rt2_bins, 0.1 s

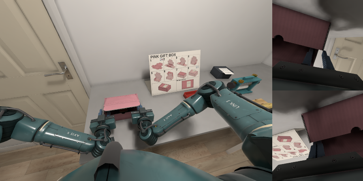R 472 -104 89, 97 -2 -22, 3 100 5, 2. L 467 92 91, 97 1 -23, -2 100 -4, 30. Base. Head -11 43. Camera 110 -16 556, 72 -14 -68, -20 -98 0

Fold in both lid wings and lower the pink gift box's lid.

0 128 128 128 128 128 128 255 123 129 129 129 128 128 92 128 128 128 128 128
